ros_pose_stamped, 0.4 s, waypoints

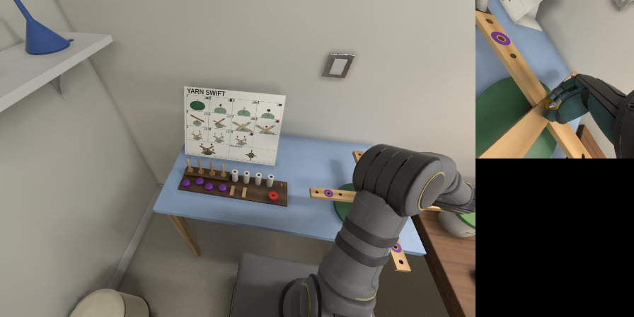R 413 -243 103, 1 0 -100, 96 29 1, 21, tips 13 23 104, 18 55 105, 3 56 105. Base. Camera 16 171 683, 64 11 -76, 17 -99 0
pose: {position: {x: 0.4133, y: -0.2429, z: 0.1031}, orientation: {x: 0.597, y: 0.802, z: 0.002, w: 0.005}}
gripper: {position: 0.0207}
thumb: {thumb_x: 0.0127, thumb_y: 0.0225, thumb_z: 0.1044}
index: {index_x: 0.0181, index_y: 0.0553, index_z: 0.1053}
middle: {middle_x: 0.0032, middle_y: 0.0563, middle_z: 0.1054}
base: {forward: 0.0000, left: 0.0000, turn_left: 0.000}

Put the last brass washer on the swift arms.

pose: {position: {x: 0.4137, y: -0.2433, z: 0.1097}, orientation: {x: 0.596, y: 0.803, z: 0.002, w: 0.005}}
gripper: {position: 0.0239}
thumb: {thumb_x: 0.0127, thumb_y: 0.0214, thumb_z: 0.1045}
index: {index_x: 0.0182, index_y: 0.0576, index_z: 0.1056}
middle: {middle_x: 0.0032, middle_y: 0.0584, middle_z: 0.1058}
base: {forward: -0.0001, left: -0.0001, turn_left: 0.000}
